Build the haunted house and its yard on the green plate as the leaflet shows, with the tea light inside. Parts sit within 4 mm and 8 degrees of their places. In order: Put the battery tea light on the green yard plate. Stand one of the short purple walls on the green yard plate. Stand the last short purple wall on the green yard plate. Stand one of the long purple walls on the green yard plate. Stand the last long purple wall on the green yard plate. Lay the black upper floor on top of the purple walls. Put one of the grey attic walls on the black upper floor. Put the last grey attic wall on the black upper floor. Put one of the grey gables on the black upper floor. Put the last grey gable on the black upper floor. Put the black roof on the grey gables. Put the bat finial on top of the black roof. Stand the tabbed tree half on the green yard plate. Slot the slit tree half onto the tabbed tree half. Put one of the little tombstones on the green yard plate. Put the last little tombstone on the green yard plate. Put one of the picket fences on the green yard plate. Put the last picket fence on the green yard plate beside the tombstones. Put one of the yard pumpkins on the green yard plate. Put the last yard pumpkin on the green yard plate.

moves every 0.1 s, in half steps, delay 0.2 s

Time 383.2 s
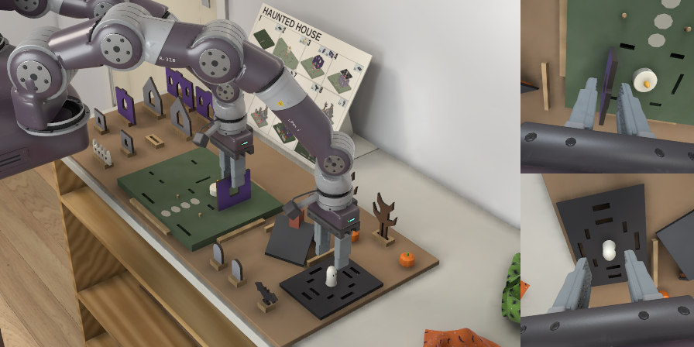C533 R528759573500600501440500580044e477653578 L480754637500600500442500581028e422660649

L473446536500512500500
L450460568500522500500
L432476594500530500500
L423488605500538502500
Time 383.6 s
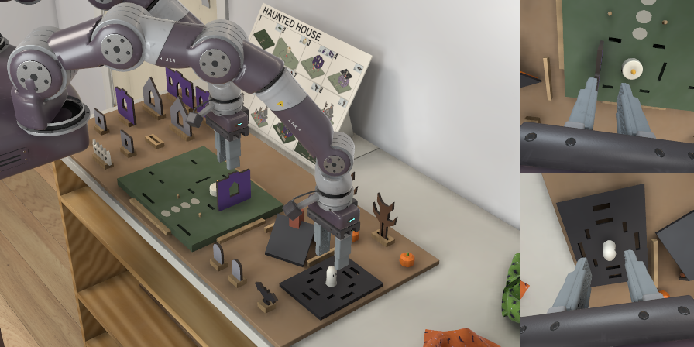C533 R528759573500600501440499580044e477653578 L476744642501600500447501585028e421649651

L419494609502544502500
L419498611502548502500
L419498609502552502500
L419500609500556502500
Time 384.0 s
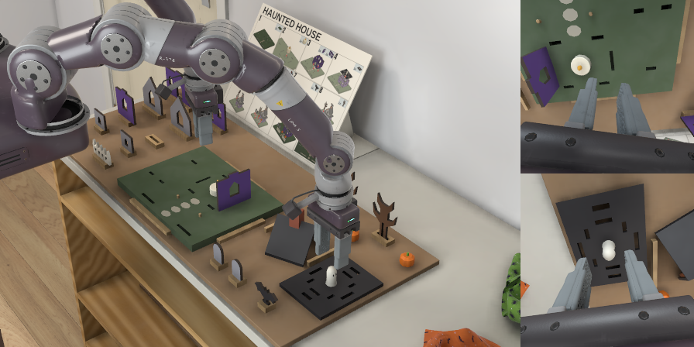C533 R528759573500600501440499580044e477653578 L461743663501600500472500596028e416634663

L419500611500556500500
L419500611502556500500
L421500611502558502500
L421500609502558502500
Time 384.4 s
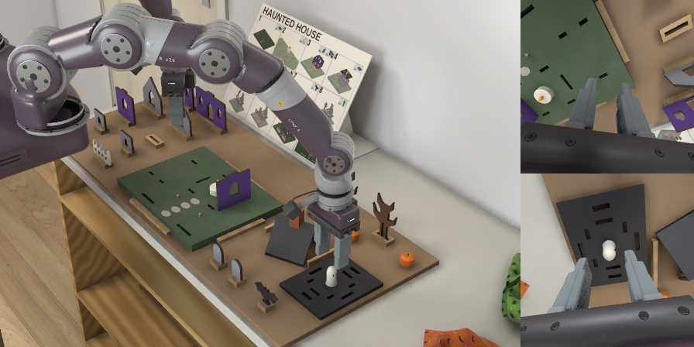C533 R528759573500600501440499580044e477653578 L445743686501600499511501599028e411627677

L419502609502556502500
L419500611502554500500
L419502611502550500500
L419502611502546502500
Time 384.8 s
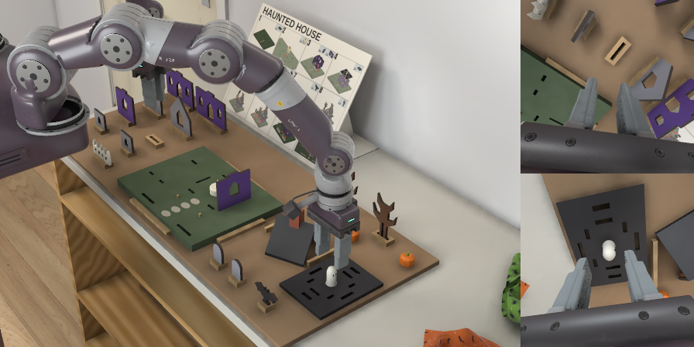C533 R528759573500600501440499580044e477653578 L430743708501600500549500587028e403624693

L423508607502542502500
L426518601502536502500
L439532581502528500500
L460548552502518500500
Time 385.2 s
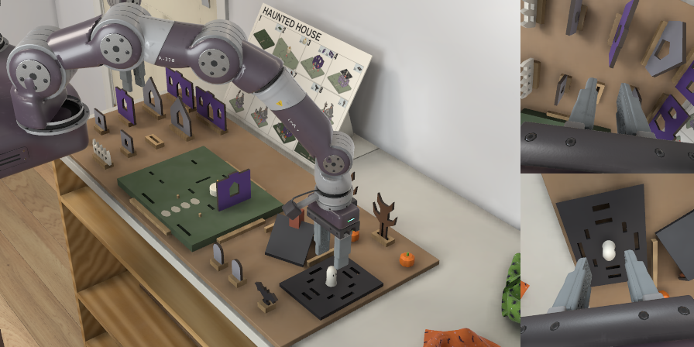C533 R528759573500600501440499580044e477653578 L414744731501600500574500567028e393625708

L480556524
L491552509502502502500
L496536502
hold
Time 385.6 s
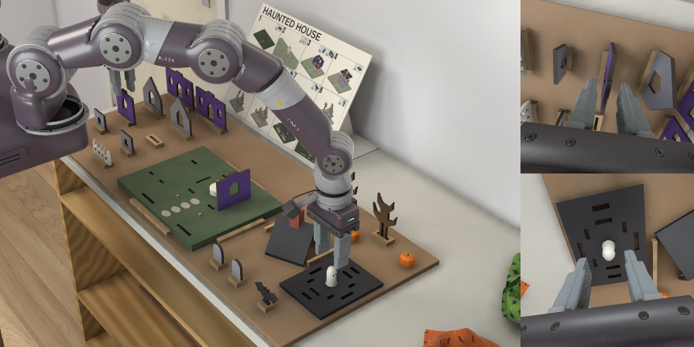C533 R528758573500600501440500580044e477653578 L407754740501600500581500559028e389633718

hold
L498498500
hold
hold
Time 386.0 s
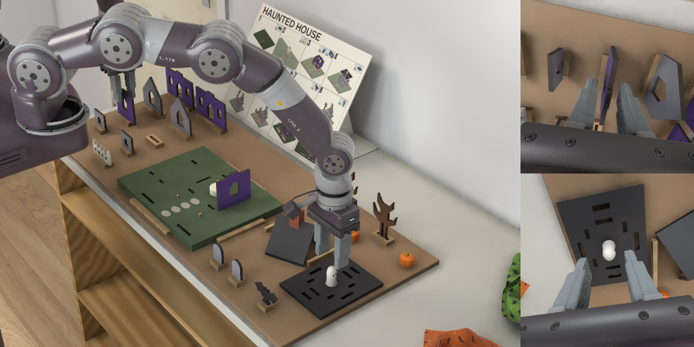C533 R528759573500600501440500580044e477653578 L407757740500600501581500559028e389637719

hold
hold
L498500502
hold
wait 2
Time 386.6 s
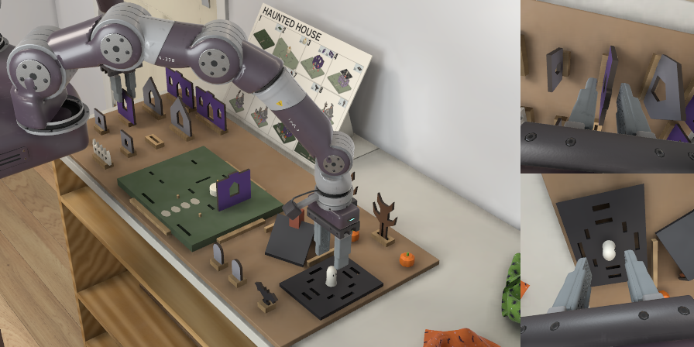C533 R528759573500600501440500580044e477653578 L408758740500600501581499559028e390637719

L498498498500500500472
hold
hold
hold
L498490500
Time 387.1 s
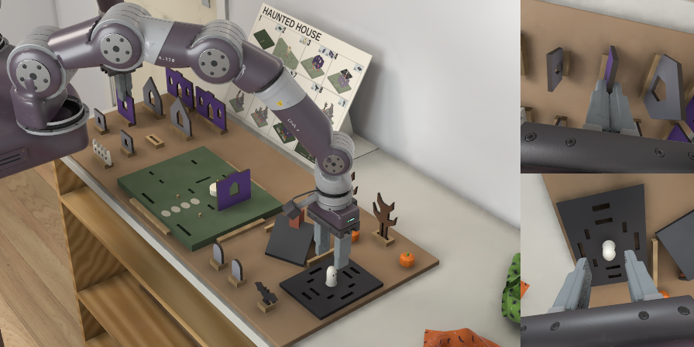C533 R528759573500600501440500580044e477653578 L408758740500600501581500559005e390637719

L498476500
L503460492500496500500
L516452475500488500500
L534456449498476500500
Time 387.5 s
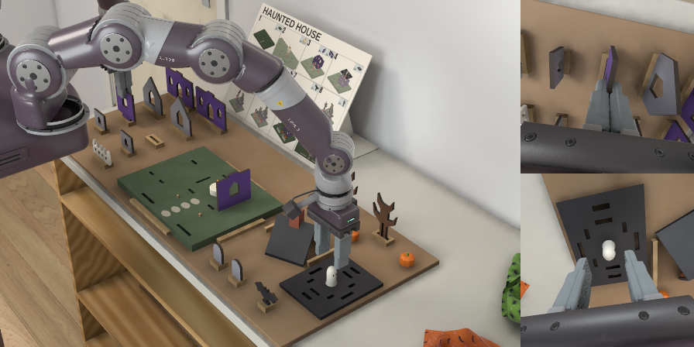C533 R528759573500600501440500580044e477653578 L408755740500600501581499559006e389635719

L553466419498462500500
L566478402498450500500
L571486394498442498500
L573492391498434498500
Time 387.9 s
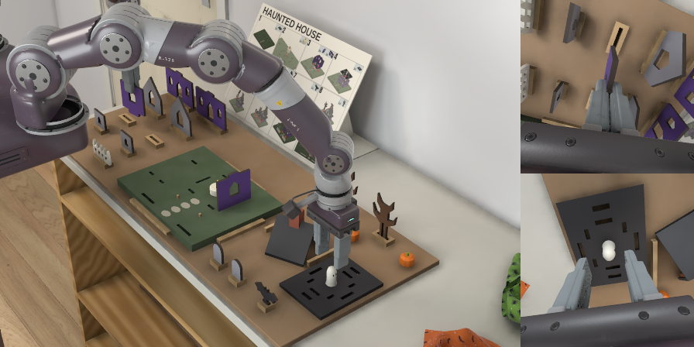C533 R528758573500600501440500580044e477653578 L416746728500600501567499574006e393627710

L573494393498430498500
L573494393498428498500
L573494393498426498500
L573496391498426498500
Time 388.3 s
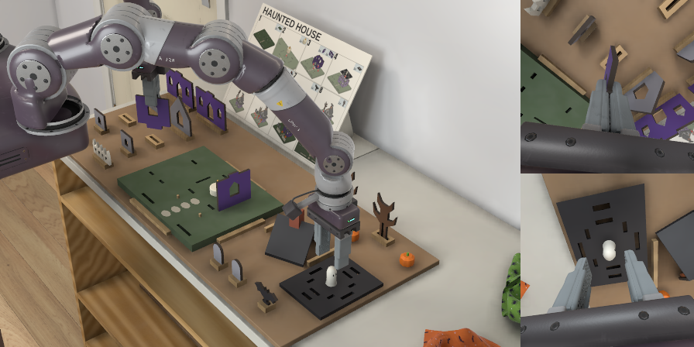C533 R528759573500600501440500580044e477653578 L432745706500600501526499597006e403626695

L575494391498430498500
L573496391498434498500
L573500393498438498500
L568510402498448498500
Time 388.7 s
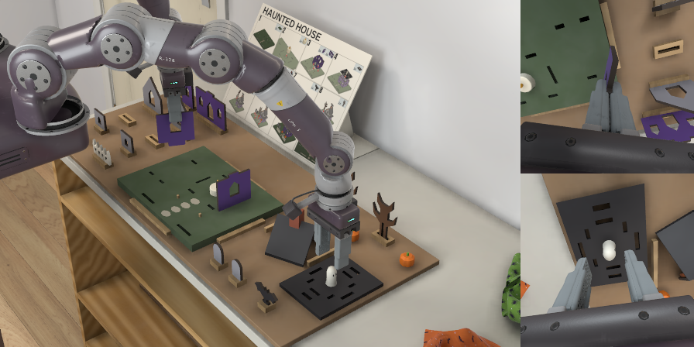C533 R528759573500600501440500580044e477653578 L447744683500600501475499597006e410627679

L557522417498462498500
L537532443498474498500
L518536470500486498500
L503528492
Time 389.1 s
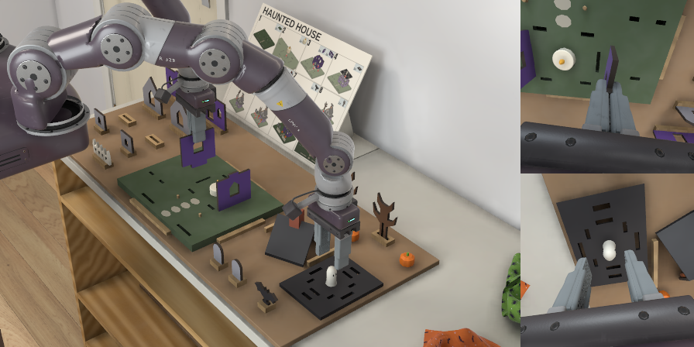C533 R528759573500600501440500580044e477653578 L460746664500600500445500583006e416634666

L498514498
hold
L496500500
hold
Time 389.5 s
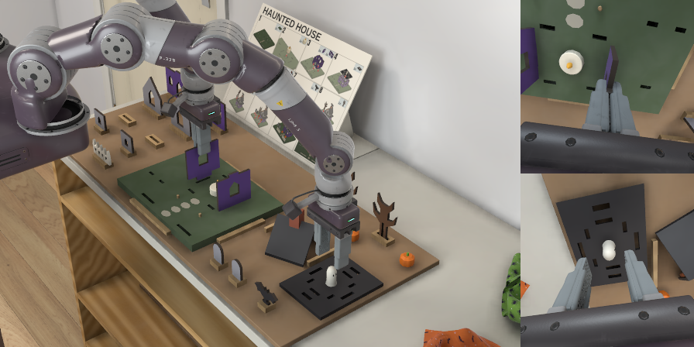C533 R528759573500600501440500580044e477653578 L462751662501600501442500581006e418640663

Le510500503
L496502502498498502500
L496506502
L498510500
L498516500
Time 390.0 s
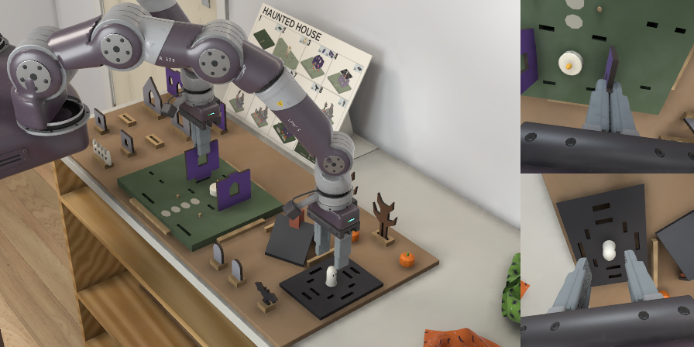C533 R528759573500600501440500580044e477653578 L462752662500600500441500581006e419640664

L496520500
L496516500
hold
hold
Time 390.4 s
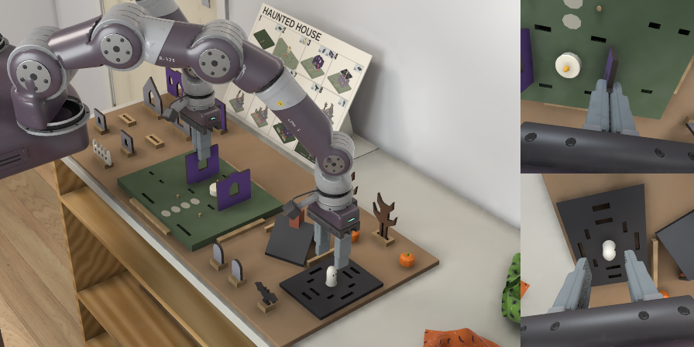C533 R528759573500600501440500580044e477653578 L462755662500600500441500581006e420643664

L498502500500500500522
hold
L498500500
hold
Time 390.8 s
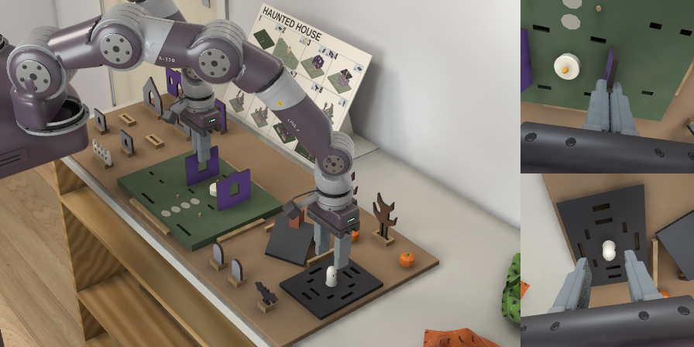C533 R528759573500600501440500580044e477653578 L462756662500600500441500581017e420644664

L496494500
L498482500
L498466502
L497452506500504500500
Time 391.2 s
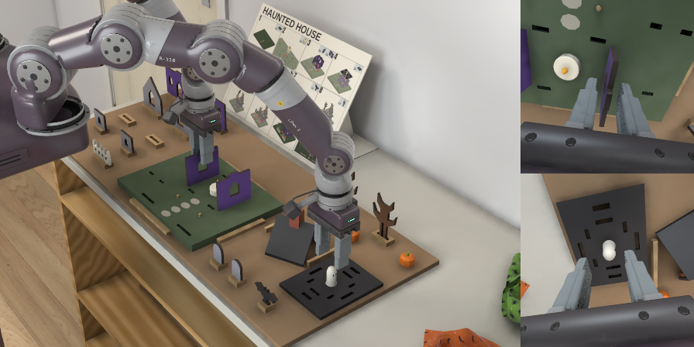C533 R528759573500600501440500580044e477653578 L462756662500600500441500581028e420644664

L494444519500508500500
L486452551500518500500
L479466586500528500500
L475482610500540500500
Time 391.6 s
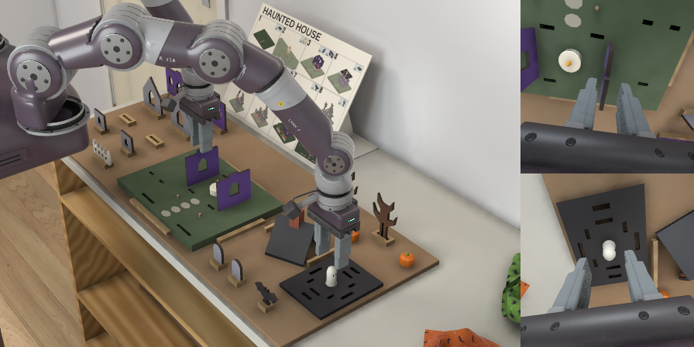C533 R528759573500600501440499580044e477653578 L461748664500600500443500582028e418637665

L472492621500548500500
L470498625500554500500
L470500625502560500500
L472500625502562500500
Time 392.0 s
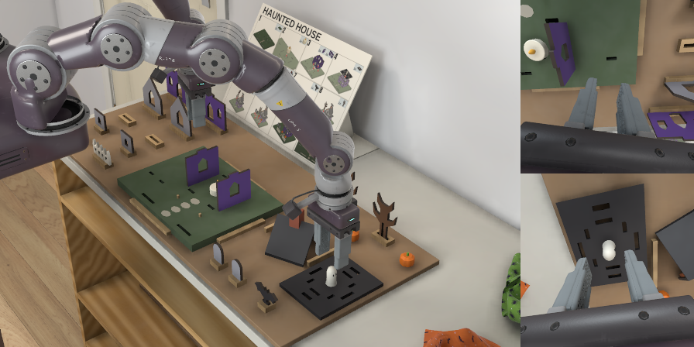C533 R528759573500600501440500580044e477653578 L457743684500600499467501594028e414632678

L473500627502564500500
L471502627502566500500
L471502627502566500500
L471502627502564500500
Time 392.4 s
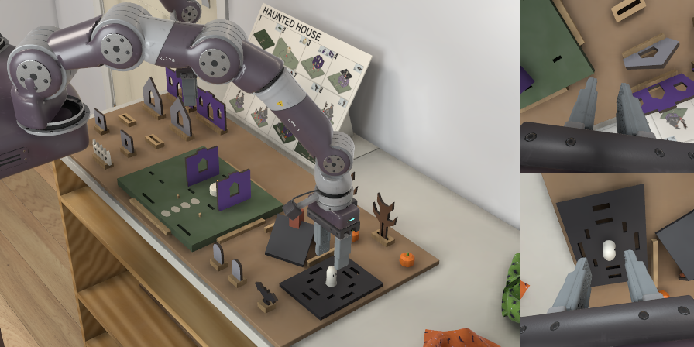C533 R528759573500600501440499580044e477653578 L452743710500600499509501600028e411633693

L470502625502562500500
L472502625502558500500
L472506625502552500500
L472516619502544498500
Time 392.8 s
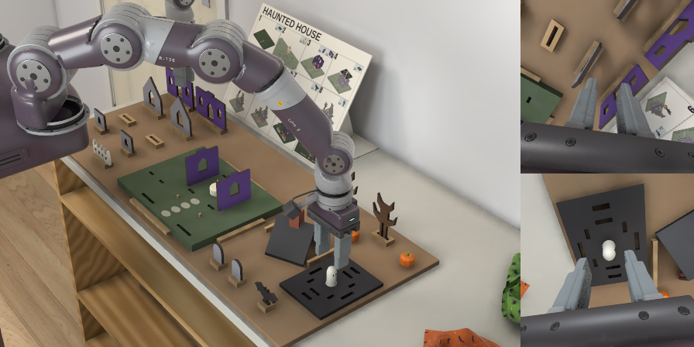C533 R528759573500600501440500580044e477653578 L447743736500600499553500585028e406638708

L475528604502536498500
L482544570502526500500
L489554535502514500500
L495552510502506500500
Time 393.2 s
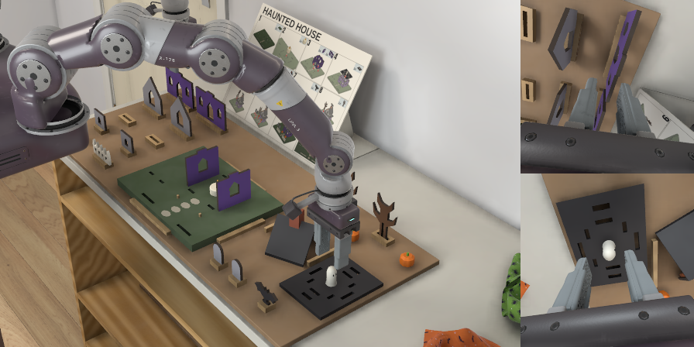C533 R528759573500600501440500580044e477653578 L442746760501600499577500564028e400650720

L498542502
L498524500
hold
hold
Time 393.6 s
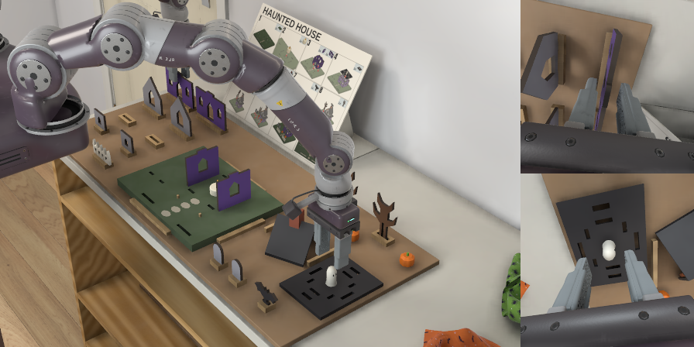C533 R528759573500600501440500580044e477653578 L441756765500600500581500558028e400663723

hold
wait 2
L496498496
hold
hold
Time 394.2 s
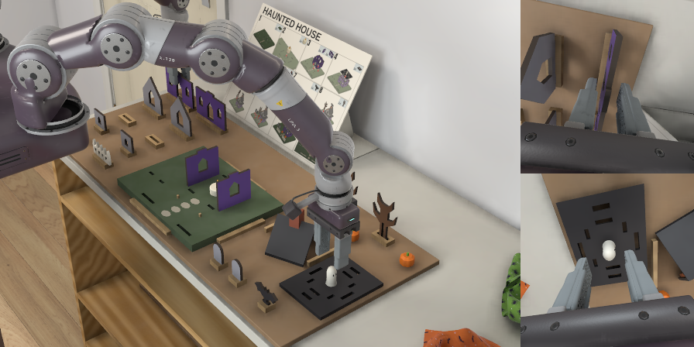C533 R528759573500600501440500580044e477653578 L441757765500600500581500559028e400664723

hold
L498498500500500500472
hold
hold
